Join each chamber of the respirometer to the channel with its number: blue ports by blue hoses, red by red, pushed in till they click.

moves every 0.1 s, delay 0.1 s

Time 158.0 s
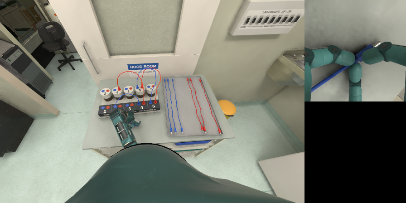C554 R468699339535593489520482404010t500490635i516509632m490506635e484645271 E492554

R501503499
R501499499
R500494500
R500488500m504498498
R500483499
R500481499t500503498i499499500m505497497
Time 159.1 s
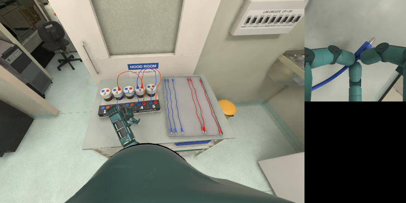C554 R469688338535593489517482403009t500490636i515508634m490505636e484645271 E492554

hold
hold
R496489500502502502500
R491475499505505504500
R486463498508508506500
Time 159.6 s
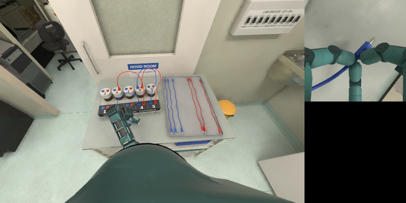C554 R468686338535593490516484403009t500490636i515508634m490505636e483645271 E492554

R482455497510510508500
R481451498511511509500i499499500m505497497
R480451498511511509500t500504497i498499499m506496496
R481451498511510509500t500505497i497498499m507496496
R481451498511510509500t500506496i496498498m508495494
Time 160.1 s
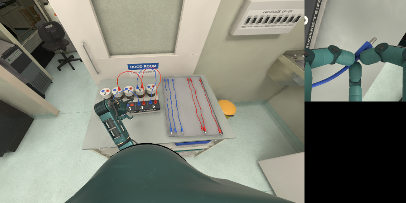C554 R458662337520598503499504400008t500490636i514508633m491505636e479643273 E492554

R481451498511510509500t500507496i496498498m509495494
R480453498511510509500t500508495i496498498m511494493
R480455501511510510500
R479457505511510510500t500507496i499500500m510494494
R478462511511510510500i501500501m509495494
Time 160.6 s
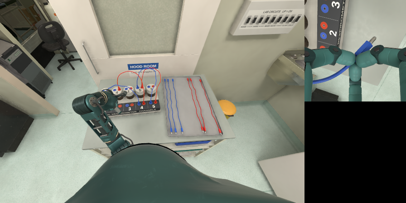C554 R447636337504597523478523405003t500491636i509505631m491505636e468637279 E492554

R477468517511510510500t500505497i504502503m506496496
R476474525511510511500t500505497
R474480532511510511500
R474486539511510510500i501500501
R474491543512509510500t500506496i499499499m508496495
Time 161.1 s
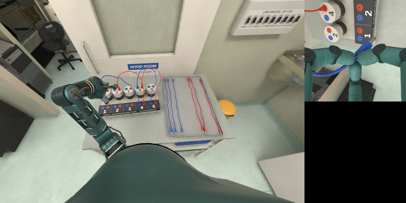C554 R434620349492590542455535418006t500491637i512507634m491505637e457629285 E492554

R477497546512509511500t500507496i498499499m509495494
R482502548512509511500t500508495i497498498m510494493
R488509549512509511500t500508494i496498498m511494492
R493516549512509511500t500509493i496498497m512493490
R499522547511509511500t500510493i497498498m513493490
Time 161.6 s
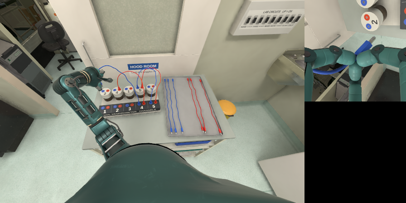C554 R423618374485577562435540436004t500491637i509505632m491505637e455623290 E492554

R502527545511509510500
R505532543510508510500
R507534538510507510500i498499499
R507531529508505509500
R507525519506503507500
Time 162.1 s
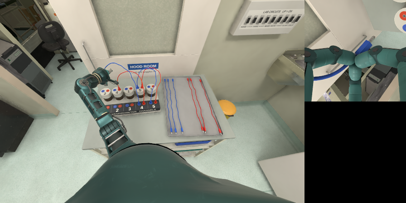C554 R423632399483560578419536455002t500491637i508504631m491505638e458621296 E492554

R505514509
R502505502t500509494i499500500m512493492
R500500500t500507496i502501502m509495494
Rt500506496i503502502m508496495
hold
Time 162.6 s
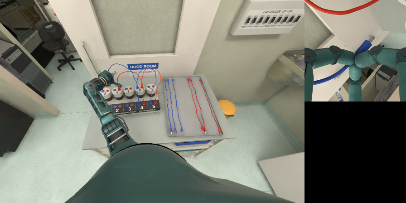C554 R425639404482555582415534459003t500491638i508505633m491505638e460621297 E492554

hold
R501504500e500504500
R500512500e500512500
R500520499e500519500
R500524500e500521499
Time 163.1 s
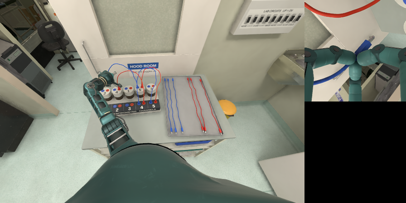C554 R425639404482555582415534459004t500491638i511506634m491505638e460621297 E492554

R500525500e500521500
R500523500e500521500
R500520500e500521500
R500519500e500521500
R500517500e500521500
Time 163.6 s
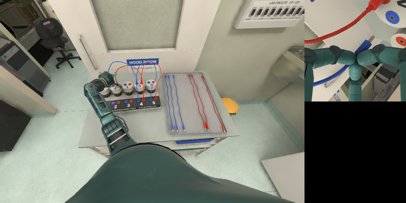C554 R425640404482555582415534459004t500491638i511506634m491505638e460622297 E492554

R500511500e500516500
R500503500
hold
hold
hold
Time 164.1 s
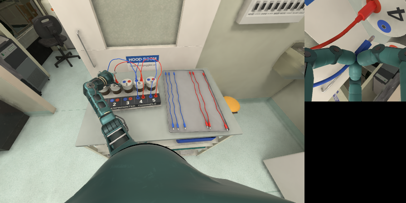C554 R425638404482555582415534459004t500491638i511506634m491505638e460621297 E492554

hold
hold
R500505500499501501500
R500508500498502502500
R500509500498502502500
R500509501499502502500
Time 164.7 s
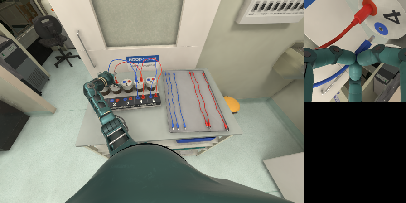C554 R425641404482556581414532459004t500491638i511506634m491505638e460620297 E492554

R500508501499501501500
R500506500
R500505500
R500505500
R500505500
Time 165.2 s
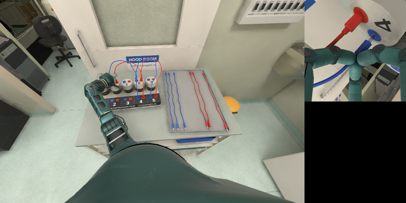C554 R425645404483557580413530460004t500491638i511506634m491505638e459619298 E492554

R501506500
R501507500499500500500
R501508500497500499500t500507495i499499499m509495493
R501510500495500499500t500508495i498499499m510494493
R501512501492500498500t500509494i497498498m511493492
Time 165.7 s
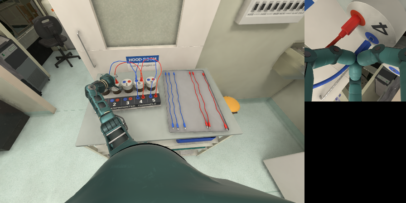C554 R425646405483558580413529460004t500491638i510506633m491505638e459619299 E492554

R501513501491500498500t500510494i496498498m512493491
R501512500491500498500t500511493i496498498m513492490
R501514499491500497500i497498498
R501516500491500497500m514492489
R501518500493500498500
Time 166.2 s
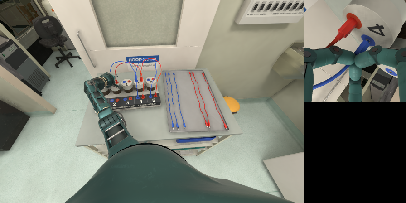C554 R424647405484567573414527457002t500491638i507504632m491505638e457614303 E492554

R502520500494500498500
R502521500
R502521499
R502521499
R502517499
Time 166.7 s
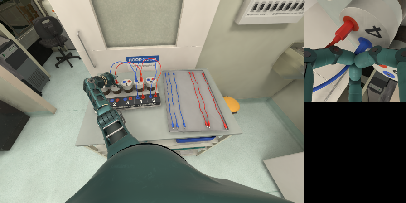C554 R424649405485570570414526455002t500491638i507504632m491505638e456612304 E492554

R502513498
R502510498
R502509498
hold
hold
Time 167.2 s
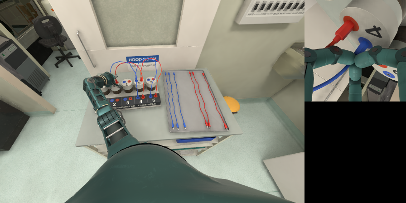C554 R425648404485571569414526455002t500491638i507504632m491505638e457612303 E492554

R501505499499500500500
R500502500500500500500t500505494i501500500m509495492
R500501499t500496497i506503502m499500496
R501498498t500489499i510506504m492504498
R503488491t500488500m491505499
R505476484t500489501
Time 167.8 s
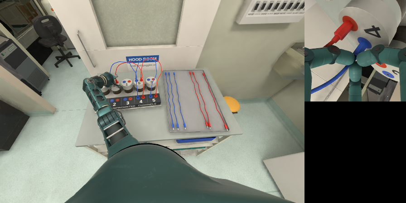C554 R425648403485571569414526455009t500488635i512507634m489506636e457613302 E492554

R507466477497500499500t500492500
R509458472494500499500t500499500
R511455469489500498500t500502500
R513458468484500496500
R514461465484500496500
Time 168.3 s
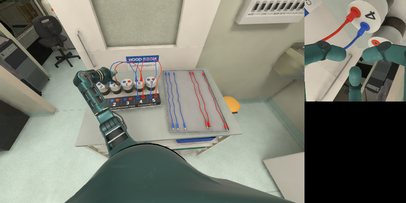C554 R429630391486577563415523453026t500478637i517510636m482510636e458618299 E492554

R514467461487500497500
R512480453493500498500m501500500
R511492448499500498500
R514500446502499498500
R520503450502499498500
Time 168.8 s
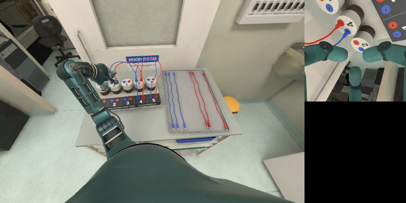C554 R436616367490587549416519449024t500479637i517510636m482510636e455618296 E492554

R534506466500500495500
R547508482497501492500
R554510492495501491500
R554510494494501491500
R554510494493501491500
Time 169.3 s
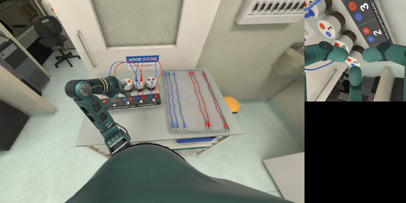C554 R456619351498588548418526448024t500480637i517510636m483510636e464630288 E492554

R554509493493501492500
R553510493493502493500
R554510493492502493500
R554510494491502493500
R554510494491503494500
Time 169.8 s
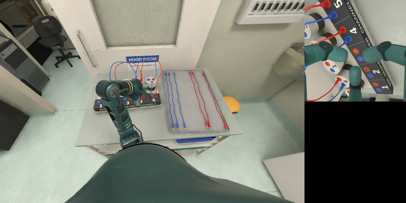C554 R489625346513593534422530446024t500480637i517510636m483510636e481636290 E492554

R553510494490503495500
R553511494489503496500
R553514494487503497500
R551518495486503499500
R549524496485503502500
